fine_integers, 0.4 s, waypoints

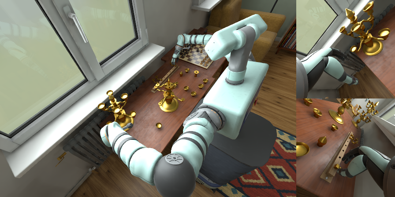R 587 -361 72, 0 -1 -100, 10 100 0, 26, tips 13 20 104, 20 59 105, 6 59 106. L 414 475 254, -1 -1 -100, -100 0 1, 70, tips 12 2 105, 20 -80 105, 5 -80 105. Base. Camera 37 536 909, 46 -41 -79, -76 -64 -11
58730,-36101,7176,1496,31338,-77,2613,1317,2001,10436,1977,5889,10511,576,5858,10562,41411,47508,25367,22144,-22141,8,7006,1246,220,10451,1962,-8046,10517,548,-8046,10545,0,0,0

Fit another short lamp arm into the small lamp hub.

58837,-35890,4291,1487,31422,-167,2563,1332,1947,10439,1977,5789,10511,579,5853,10563,41420,47510,25355,22140,-22142,2,7058,1255,302,10451,1959,-8066,10514,544,-8066,10545,11,-1,-3
